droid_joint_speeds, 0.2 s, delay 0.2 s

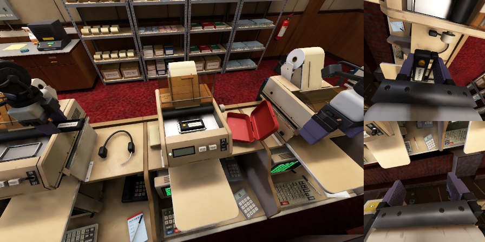R joints 156 72 -126 120 -61 105 -134, 351 -381 404, 0 0 -100, 0 -100 0, 94. L joints 122 44 -122 81 -66 86 -60, 588 336 316, 0 0 -100, 100 0 0, 45. Torso joints 552. Base. Camera 237 -15 649, 65 -13 -75, -19 -98 0

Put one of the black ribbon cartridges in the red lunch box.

[0.00, 0.00, 0.00, -0.01, 0.00, 0.01, -0.01, 0.00, 0.00, 0.00, 0.00, 0.00, 0.00, -0.01, 0.01, 0.58, 0.000, 0.000, -0.310, 0.00]
